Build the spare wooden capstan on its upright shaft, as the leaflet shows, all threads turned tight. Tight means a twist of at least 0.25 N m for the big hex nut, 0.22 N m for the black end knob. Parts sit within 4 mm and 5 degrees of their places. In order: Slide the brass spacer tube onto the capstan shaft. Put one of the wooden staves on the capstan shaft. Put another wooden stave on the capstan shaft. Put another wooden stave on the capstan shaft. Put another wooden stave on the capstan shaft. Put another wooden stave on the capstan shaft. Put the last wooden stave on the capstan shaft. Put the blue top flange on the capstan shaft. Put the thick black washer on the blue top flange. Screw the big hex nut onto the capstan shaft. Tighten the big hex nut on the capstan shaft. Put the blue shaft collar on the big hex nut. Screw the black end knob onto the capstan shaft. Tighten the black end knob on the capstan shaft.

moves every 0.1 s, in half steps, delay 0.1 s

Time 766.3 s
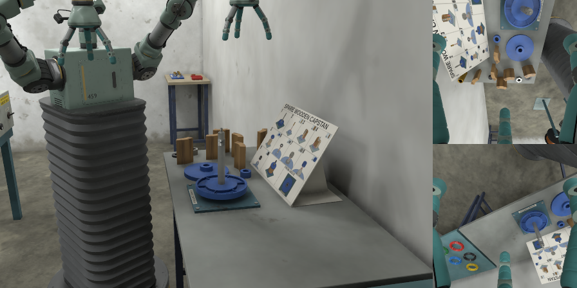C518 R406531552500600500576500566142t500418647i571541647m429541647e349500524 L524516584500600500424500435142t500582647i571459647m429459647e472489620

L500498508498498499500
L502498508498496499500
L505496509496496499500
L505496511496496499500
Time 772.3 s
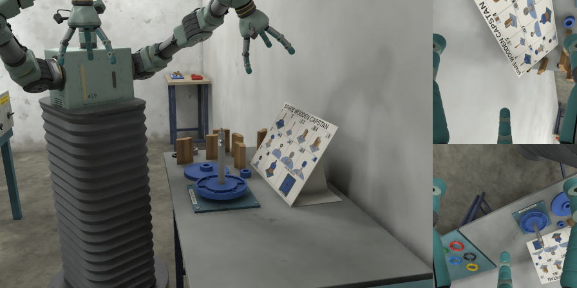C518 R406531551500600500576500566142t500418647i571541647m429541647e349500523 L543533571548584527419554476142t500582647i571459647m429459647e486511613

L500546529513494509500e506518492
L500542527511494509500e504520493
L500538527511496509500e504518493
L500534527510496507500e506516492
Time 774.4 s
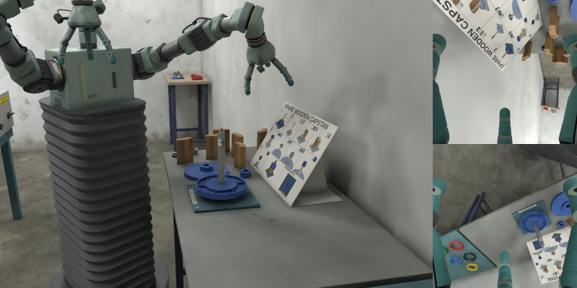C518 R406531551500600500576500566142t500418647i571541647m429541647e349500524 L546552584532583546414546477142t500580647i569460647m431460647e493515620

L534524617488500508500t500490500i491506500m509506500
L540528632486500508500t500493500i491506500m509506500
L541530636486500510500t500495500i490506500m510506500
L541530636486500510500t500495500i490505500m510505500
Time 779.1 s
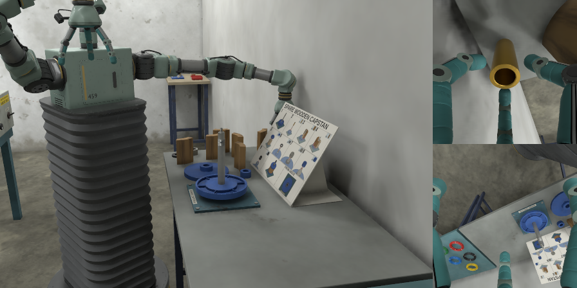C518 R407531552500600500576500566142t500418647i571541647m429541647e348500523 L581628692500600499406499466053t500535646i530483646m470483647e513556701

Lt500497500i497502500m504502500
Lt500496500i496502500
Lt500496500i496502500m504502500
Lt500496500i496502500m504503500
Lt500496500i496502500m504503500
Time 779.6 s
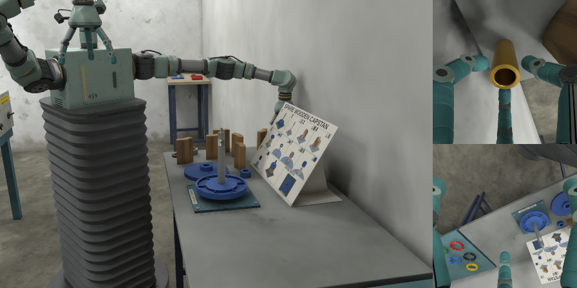C518 R407531552500600500576500566142t500418647i571541647m429541647e348500523 L581628692500600499406499466044t500531646i526485646m474485647e513556701

Lt500496500i496502500m504503500
Lt500496500i496502500m504502500
Lt500496500i496502500m504502500
Lt500496500i496502500m504502500
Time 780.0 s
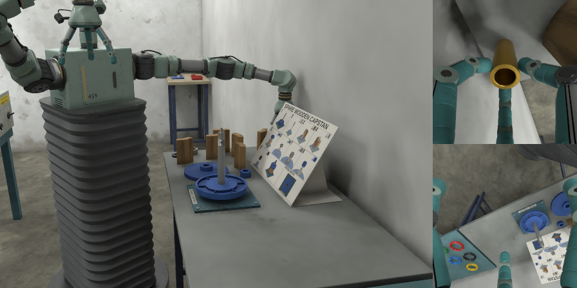C518 R407531552500600500576500566142t500418647i571541647m429541647e348500523 L581628692500600499406499466035t500526646i522487647m478488647e513556701

Lt500498500i500501500m501500500
Lt500492497i488507495m512507495
Lt500482492i477514487m524513487
Lt500475487i469518479m532518478
Lm530517479
hold
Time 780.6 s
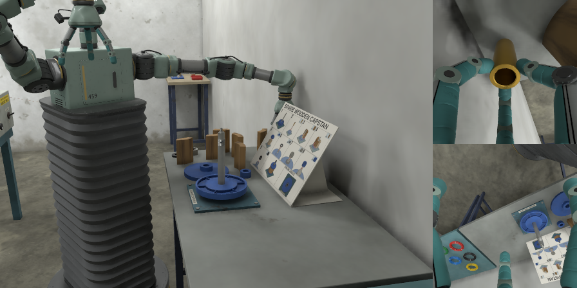C518 R407531552500600500576500566142t500418647i571541647m429541647e348500523 L582628692499600499406499466030t500524646i520489646m481489646e513556701

Lt500477488m529517480
hold
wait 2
L496468499
L493440498
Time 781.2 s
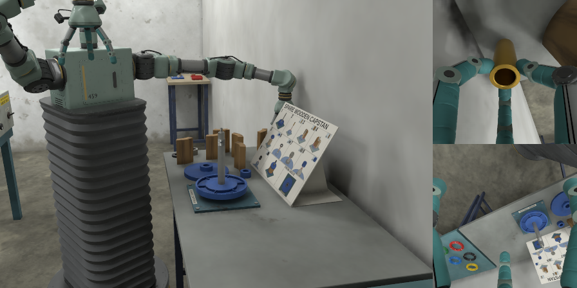C518 R407531552500600500576500566142t500418647i571541647m429541647e348500523 L581628692499600499406499466030t500523646i520489646m481489646e512555701

L486400496500504500500
Re504498501 L474372491500506500500e487450535
L455362480500510500500e478452548
L434368467500510500500e471462556
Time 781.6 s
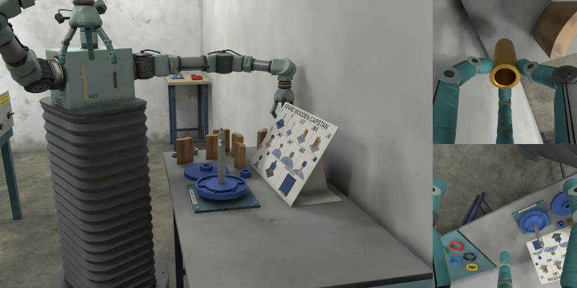C518 R407531552500600500576500566142t500418647i571541647m429541647e348500523 L578609690500600499405499469030t500523646i520489646m481489646e510548709

L409392453500512500500
L393416441500512500500
L385438425500514500500
L387450412500514500500
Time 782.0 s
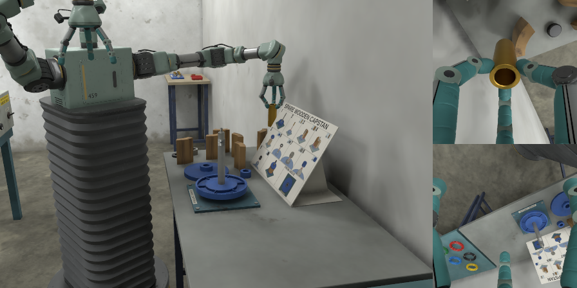C518 R407531552500600500576500566142t500418647i571541647m429541647e348500523 L562593681501600500403500476030t500523646i520489646m481489646e504546720

L395454397501514502500i469516480
L403456389501514502500
L413456377501514502500
L420456373499512502500
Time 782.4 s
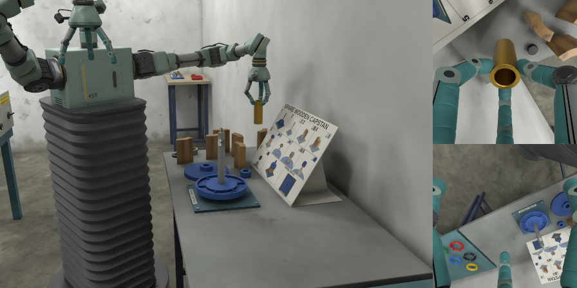C518 R407531552500600500576500566142t500418647i571541647m429541647e348500523 L545586662501600500401501484030t500523646i520488646m480489646e505544718

L427456371499512502500e535462425
L432456372499512502500e534452415
L436454371500514500500
L437454370500514500500
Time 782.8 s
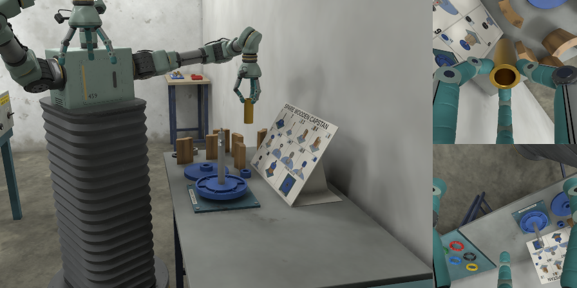C518 R407531552500600500576500566142t500418647i571541647m429541647e348500524 L533579639500600500400500492030t500523646i520488646m480489646e511536704

L439454368500514500500
L443456367500514500500
L443454367500514500500
L443456367498512501500
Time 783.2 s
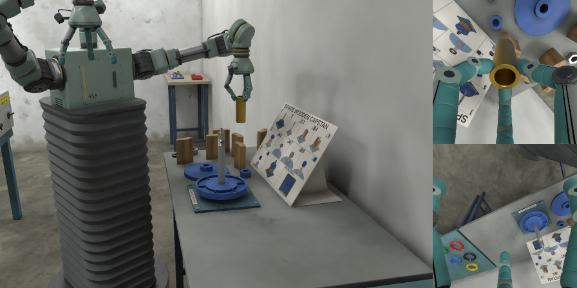C518 R407531552500600500576500566142t500418647i571541647m429541647e348500524 L523572615500600501400500501030t500523646i520488646m480489646e514527684

L443454367498512501500
L443456369498512501500
L443454369499514498500e476466361
L444456371499514498500e468472361
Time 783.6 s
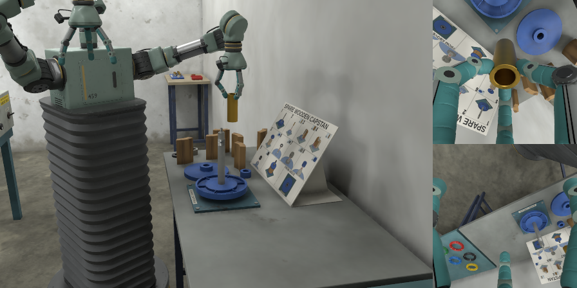C518 R407531552500600500576500566142t500418647i571541647m429541647e349500524 L514565591500600500400500508030t500523646i520488646m480489646e512519661

L447462376499514498500
L451472389498512501500
L465494421
L478514452498506501500
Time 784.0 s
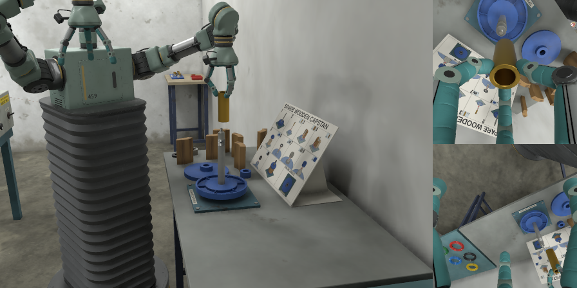C518 R406531551500600500576500566142t500418647i571541647m429541647e349500524 L506561571500600500401500516030t500523646i520488646m480489646e506516641

L490526480
L496524495
L499516502
L499510504
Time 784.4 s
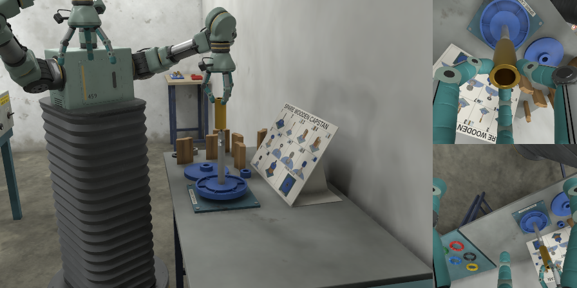C518 R406531552500600500576500566142t500418647i571541647m429541647e348500524 L505566568500600500401500517030t500523646i520488646m480489646e506519638

L497504503
hold
hold
hold
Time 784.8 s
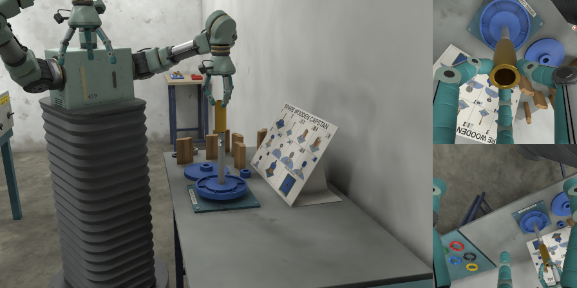C518 R406531551500600500576500566142t500418647i571541647m429541647e348500524 L505568568500600500401500517030t500523646i520488646m480489646e506520638

hold
hold
L499494504
L500494506
L500494506
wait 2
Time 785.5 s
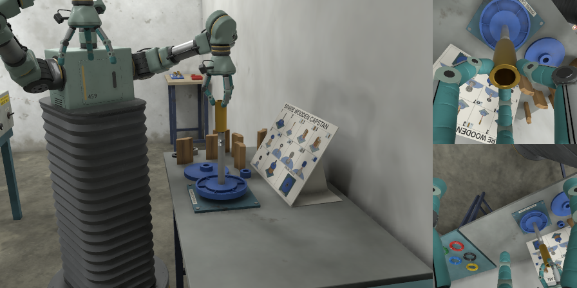C518 R406531551500600500576500566142t500418647i571541647m429541647e348500524 L505568569500600500401500517030t500523646i520488646m480489646e506520639

hold
L499496502
L499498504
L499502504
L497506503
L497512503
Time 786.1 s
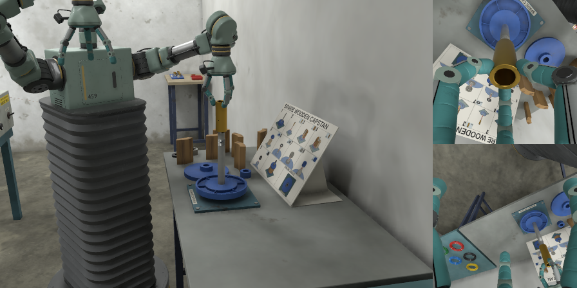C518 R406531551500600500576500566142t500418647i571541647m429541647e348500524 L505568569500600500401500517030t500523646i520488646m480489646e507521639

L497518503
L497528503502500499500
L497536503
L499550502e510546491
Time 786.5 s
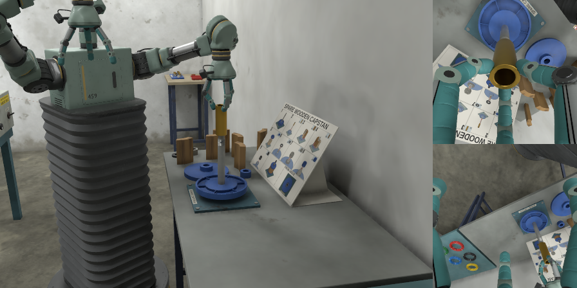C518 R406531552500600500576500566142t500418647i571541647m429541647e348500524 L505573569500600500401500517030t500523646i520488646m480489646e508524639

L499562502e513556494
L499574502e513564496
L499580502498500499500e512560497
L497586503498500492500e510560497
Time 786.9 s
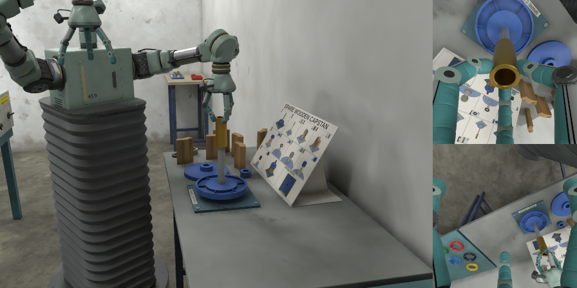C518 R406531551500600500576500566142t500418647i571541647m429541647e348500524 L505585569500600501401500517030t500523646i520488646m480489646e510534639

L495586504497500484500e506552498
L493578504496500472500
L493570504494500464500
L493560504492500459500
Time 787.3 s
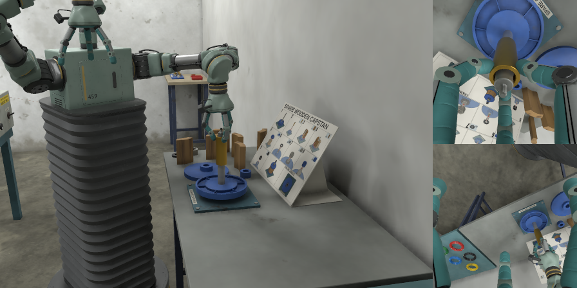C518 R406531552500600500576500566142t500418647i571541647m429541647e348500524 L505601569511599499402511517030t500523645i520488646m480488646e511542639

L493552504492500457500t500479490m529519479
L491546505493500454500
L491542505493502454500
L491536505492502457500t500480491i468518478m530520478
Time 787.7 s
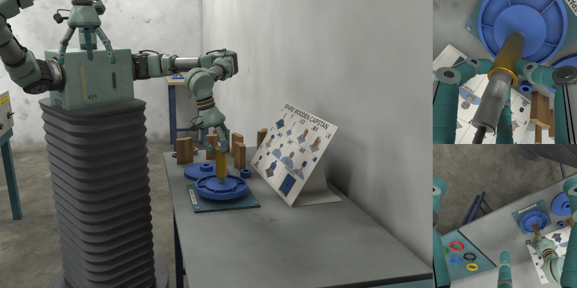C518 R406531552500600500576500566142t500418647i571541647m429541647e348500524 L504611569535593495408536516030t500522644i520486647m480488647e510545636

L493532504493500460500
L495524504494500473500t500482492i468520476m531520478
L497518503497500482500i468520477
L499514504
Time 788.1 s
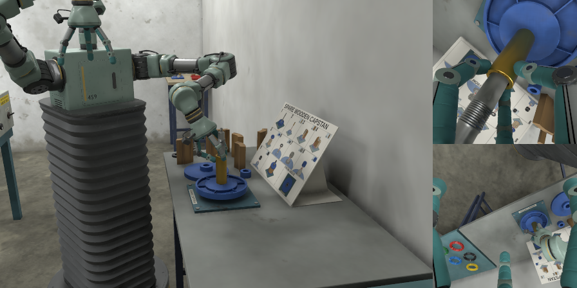C518 R406531551500600500576500566142t500418647i571541647m429541647e348500524 L503616569552585491417553515031t500520643i521484648m479487648e508547632

L501512504
Lt500485495i468522477m532520477
hold
hold
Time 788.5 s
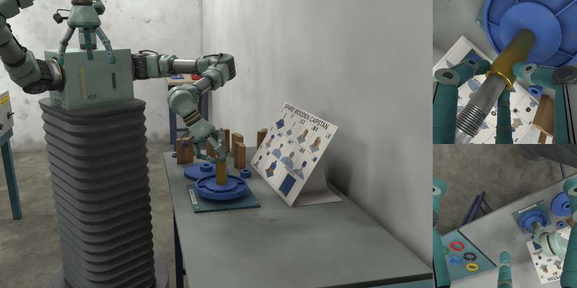C518 R406531552500600500576500566142t500418647i571541647m429541647e348500524 L503617569554584491418555514031t500519642i521483648m479485648e508547631

L501496502500500500500
Lt500487496i468523476
hold
Li467522475m534520475
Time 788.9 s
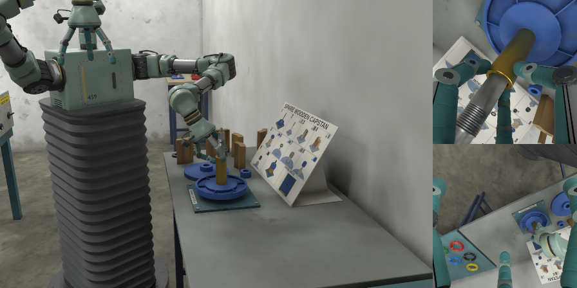C518 R407531551500600500576500566142t500418647i571541647m429541647e349500524 L503616569553585491417553515032t500520643i521484648m479486648e508547632

L497494503500500500500
hold
hold
hold
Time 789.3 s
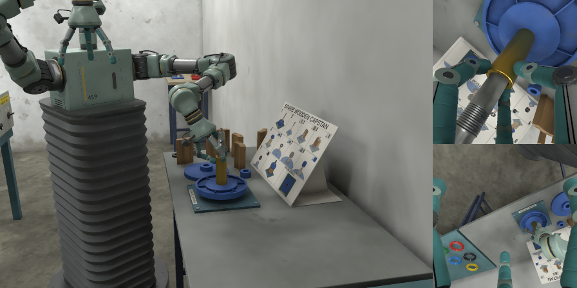C518 R407531551500600500576500566142t500418647i571541647m429541647e348500524 L503616569551586492416552515032t500520643i521484648m479486647e509547632

L497494503500500500500m535519475
hold
hold
hold
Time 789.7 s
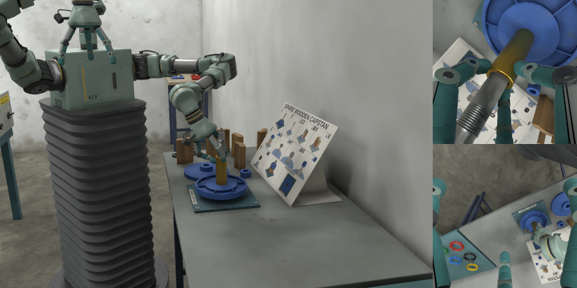C518 R406531551500600500576500566142t500418647i571541647m429541647e348500524 L504616569550586492415550515032t500521644i521485648m479486647e509546633

hold
L497498503t500492498i479513489m521511489
Lt500499500i498501499m502501499
Lt500501500i501499500m499499500
Lt500503500i502499500m498499500
Lt500504500i502499499m497499499
Lt500509501i507498499m492497499
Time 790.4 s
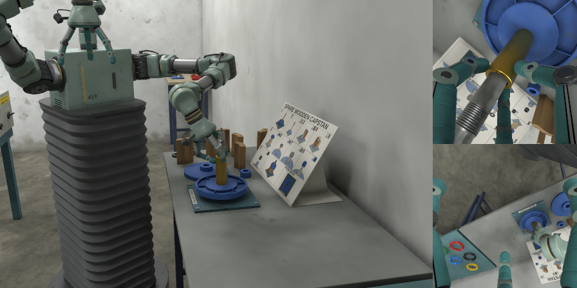C518 R406531552500600500576500566142t500418647i571541647m429541647e348500524 L503616570551586492415551515037t500523644i524482648m477485648e509547632

Lt500512502i509498498m491496499
Lt500509502m493497499
Lt500505502i503500500m497499500
Lt500502501i500501500
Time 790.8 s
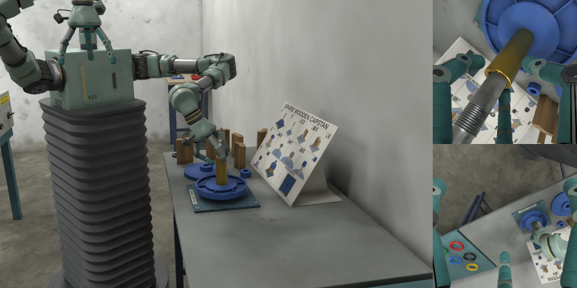C518 R406531551500600500576500566142t500418647i571541647m429541647e348500524 L503616570551586492416552515056t500534646i532481646m469481647e509547632

hold
Lt500501500
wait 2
L494500502499500496500t500496500i496503500m505503500
L490502503498500494500
L483488505t500496500i496503500
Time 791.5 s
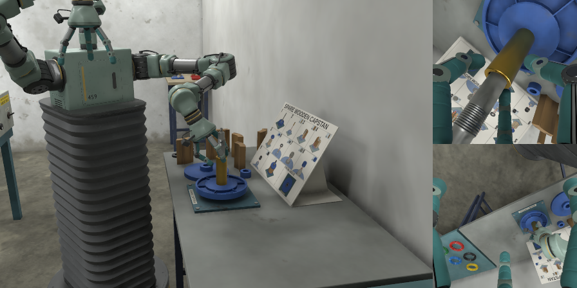C518 R406531552500600500576500566142t500418647i571541647m429541647e348500524 L503617570553585491417553515050t500533646i529483647m472483647e508547631

L477470507t500497500i496502499m504503499
L471450506501500502500t500493498i491505497m509506496
L469442507t500499500i497501499m503502499
L479438506503504503500i501499501m498499501
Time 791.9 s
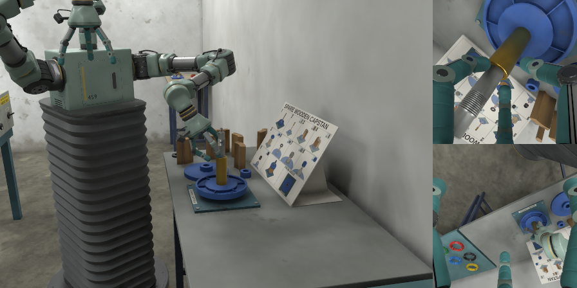C518 R406531551500600500576500566142t500418647i571541647m429541647e348500524 L498610570553585491417553515036t500527645i523487645m478488645e507540630

L490440507507510504500m495497502
L495448520514522506500
L495460539523536506500
L488476568529550506500e524500555
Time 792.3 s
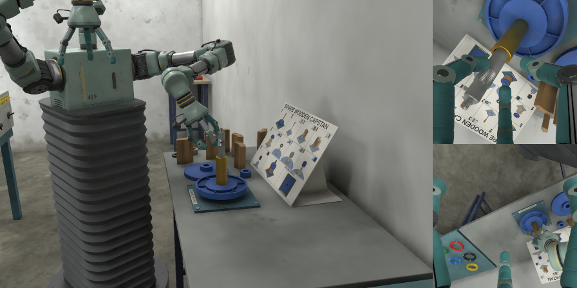C518 R406531551500600500576500566142t500418647i571541647m429541647e348500524 L497601573549587492418549528044t500530646i526485647m474485647e508534634

L486490589533560505500
L486502604535566506500
L492508610538570508500
L505510611538572508500
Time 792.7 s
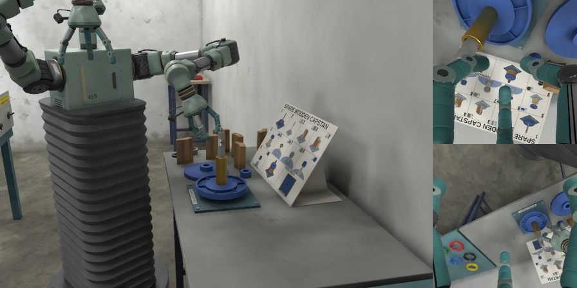C518 R406531552500600500576500566142t500418647i571541647m429541647e348500524 L495601590542590492435536567044t500530646i526485647m474485647e513535648

L520510611536574508500
L534512611533576507500e521556638
L544514608533576507500
L551514606531578508500
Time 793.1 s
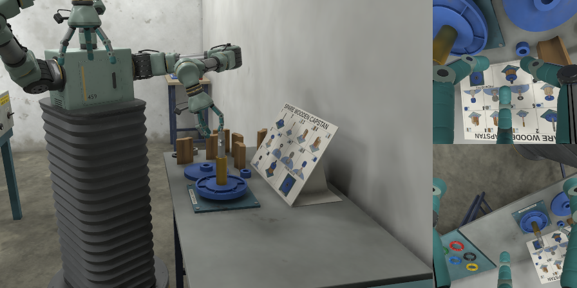C518 R406531552500600500576500566142t500418647i571541647m429541647e348500524 L499604609535594494472517594044t500530646i526485647m474485647e517544672

L555514603529578508500
L558514600528578509500
L559514597528580509500
L561512597526580509500
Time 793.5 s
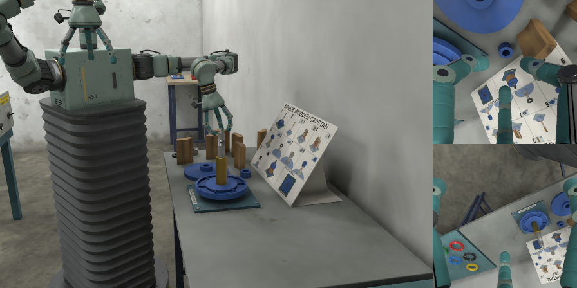C518 R407531552500600500576500566142t500418647i571541647m429541647e348500524 L510607627527596495518500598044t500530646i526485647m474485647e514550697

L565512596523582508500
L567512593519582509500
L567514593519582509500
L567514593517582510500
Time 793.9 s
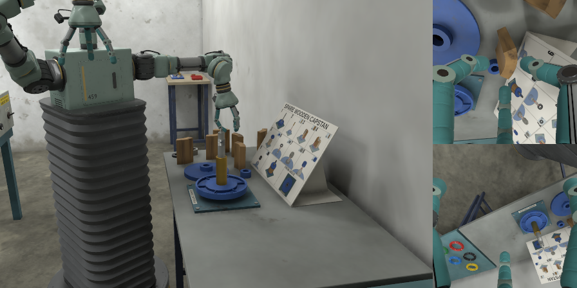C518 R407531552500600500576500566142t500418647i571541647m429541647e348500524 L522609644519598497563491577044t500530646i526485647m474485647e506551716

L567514593515582510500
L566512591513584511500
L566512591513584511500
L567514593512584511500
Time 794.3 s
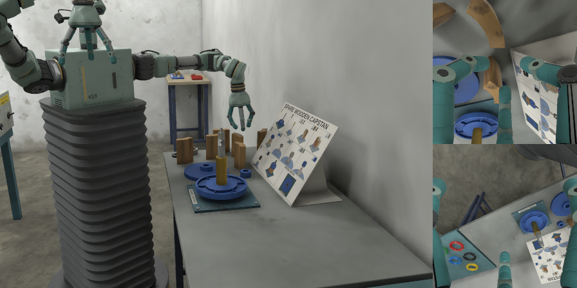C518 R407531552500600500576500566142t500418647i571541647m429541647e348500524 L534613661510599498592491537044t500530646i526485647m474485647e499550726

L567514593509584510500
L567514593507582510500
L565512589505582511500
L559512583503578512500
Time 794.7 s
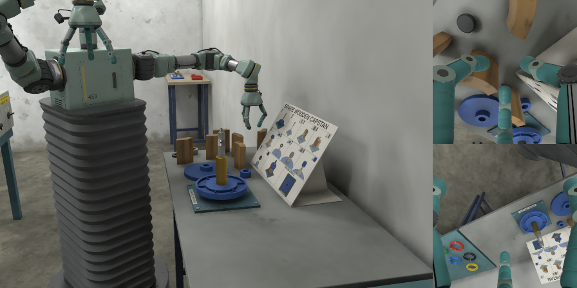C518 R407531552500600500576500566142t500418647i571541647m429541647e348500524 L546616677502600499599498488044t500530646i526485647m474485647e497550729

L550514571503572510500
L533518549502556508500
L519520530501540504500
L508514512501524502500
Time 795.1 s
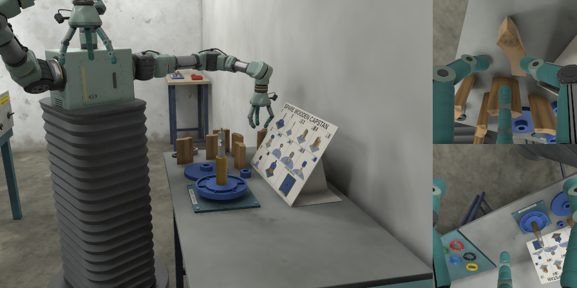C518 R407531552500600500576500566142t500418647i571541647m429541647e348500524 L553619687496600501588504453044t500530646i526485647m474485647e498550728

hold
hold
hold
hold
hold
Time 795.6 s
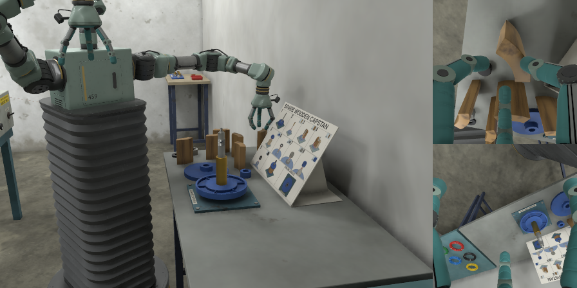C518 R407531552500600500576500566142t500418647i571541647m429541647e348500524 L554620688496600501586504449044t500530646i526485647m474485647e499551727

L496496499
hold
hold
L498496499
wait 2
Lt500515500i492505500m508505500
hold
